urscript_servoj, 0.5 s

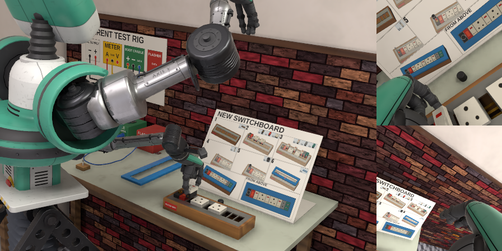R joints 122 37 -70 86 -97 105 -133, 475 -148 607, 0 0 -100, 100 0 0, 96, tips 15 -12 123, 21 106 124, 4 106 125, -13 107 122, -28 104 102. L joints 34 4 -53 91 -7 -93 67, 482 -25 85, 0 0 -100, -96 -29 0, 25, tips 15 -19 124, 15 -72 126, 7 -45 63, -10 -43 56, -22 -42 51. Torso joints 353. Base. Camera -392 -1102 744, 59 75 -31, 80 -60 6
servoj([2.1362, 0.6449, -1.2261, 1.4946, -1.6857, 1.8371, -2.3219]) # right
rq_move(0) # right
set_thumb([0.015, -0.012, 0.123]) # right
set_index([0.021, 0.106, 0.124]) # right
set_middle([0.004, 0.106, 0.125]) # right
set_ring([-0.013, 0.107, 0.122]) # right
set_little([-0.028, 0.104, 0.102]) # right
servoj([0.5852, 0.0763, -0.9335, 1.5845, -0.1183, -1.6255, 1.1770]) # left
rq_move(190) # left
set_thumb([0.015, -0.019, 0.124]) # left
set_index([0.015, -0.072, 0.126]) # left
set_middle([0.007, -0.045, 0.063]) # left
set_ring([-0.010, -0.043, 0.056]) # left
set_little([-0.022, -0.042, 0.051]) # left
set_torso([0.353])
set_base([0.000, 0.000, 0.0000])

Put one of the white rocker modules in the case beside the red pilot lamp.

servoj([0.5757, 0.0751, -0.9371, 1.5577, -0.1266, -1.5969, 1.1880]) # left
rq_move(231) # left
set_thumb([0.016, -0.039, 0.120]) # left
set_index([0.018, -0.052, 0.121]) # left
set_ring([-0.011, -0.043, 0.056]) # left
